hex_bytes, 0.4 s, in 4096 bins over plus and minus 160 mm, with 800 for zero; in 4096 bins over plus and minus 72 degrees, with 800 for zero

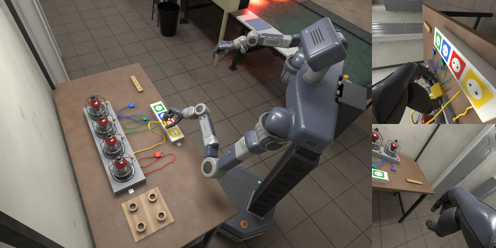R 243 839 1206, -34 94 7, -92 -34 19, 9, tips 15 30 124, 16 63 125, 6 44 74, -10 40 66, -21 39 59. L -45 1007 806, -67 65 -36, 47 0 -88, 29, tips 15 -25 124, 23 -69 125, 7 -70 125, -10 -42 56, -22 -42 51. Base. Camera 1117, 5 78 62, 100 -6 0

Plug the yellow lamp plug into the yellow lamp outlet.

800800800800800800E868008008008008008008008008008008008008008008008718F06D37F863A7FDD9E800800800800800800800800800800800800800800800800800800
